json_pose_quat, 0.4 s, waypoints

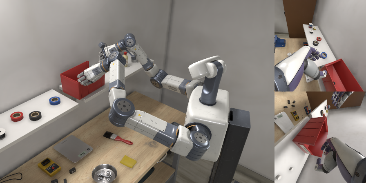R 711 -310 556, 63 -30 -72, 41 91 -1, 19, tips 17 23 106, 17 71 108, 6 43 75, -10 40 66, -22 39 60. L 702 -36 605, 66 -47 -59, -45 -87 18, 52, tips 15 -13 124, 21 -80 126, 4 -81 125, -12 -81 122, -28 -83 109. Base. Camera 94 1124 1327, 22 -82 -54, -96 -29 5
{"right": {"position": [0.711, -0.310, 0.556], "rotation": [0.367, 0.195, 0.906, -0.084], "gripper": 0.019, "thumb": [0.017, 0.023, 0.106], "index": [0.017, 0.071, 0.108], "middle": [0.006, 0.043, 0.075], "ring": [-0.010, 0.040, 0.066], "little": [-0.022, 0.039, 0.060]}, "left": {"position": [0.702, -0.036, 0.605], "rotation": [0.186, 0.874, -0.171, 0.415], "gripper": 0.052, "thumb": [0.015, -0.013, 0.124], "index": [0.021, -0.080, 0.126], "middle": [0.004, -0.081, 0.125], "ring": [-0.012, -0.081, 0.122], "little": [-0.028, -0.083, 0.109]}, "base": [0.000, 0.000, 0.000]}

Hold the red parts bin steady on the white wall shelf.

{"right": {"position": [0.759, -0.221, 0.568], "rotation": [0.253, 0.350, 0.901, 0.036], "gripper": 0.020, "index": [0.017, 0.071, 0.107], "little": [-0.021, 0.039, 0.060]}, "left": {"position": [0.724, -0.044, 0.585], "rotation": [0.132, 0.877, -0.160, 0.434]}}
